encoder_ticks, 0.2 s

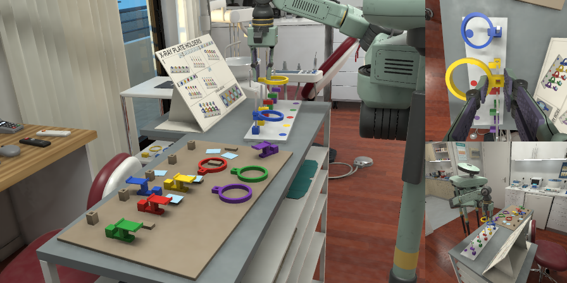R joints 68 109 -65 98 113 -109 102, 669 -112 178, 3 1 -100, 89 46 3, 25. Torso joints 616. Base. Camera -137 894 468, 67 -64 -37, -71 -70 -7
2819,3283,1311,3168,3331,811,3204,25,616,0,0,2048

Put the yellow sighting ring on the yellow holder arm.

2824,3268,1303,3187,3320,822,3210,16,617,0,0,2048
